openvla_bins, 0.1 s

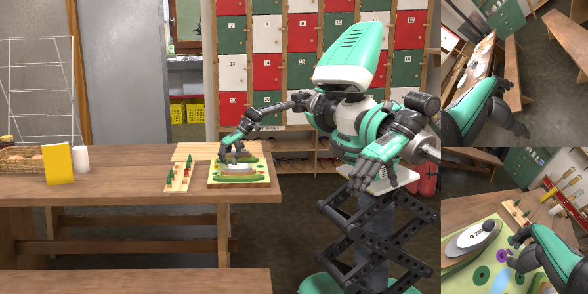R 42 60 1936, -3 96 29, -96 5 -27, 23, tips 15 28 124, 24 66 125, 6 66 125, -10 40 64, -21 39 59. L 367 93 1070, 4 96 29, 96 -11 25, 96, tips 15 12 123, 21 -106 124, 4 -106 125, -13 -107 122, -28 -104 102. Base. Camera 693, -3 -96 -29

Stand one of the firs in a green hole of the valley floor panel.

112 123 135 128 128 128 63 128 128 128 128 128 128 128 128 128 128 128 128 128 128 128 128 128 128 128 128 128 255 128 128 128 128 128 128 128 128 128 128 128 128 128 128 128 128 128 128
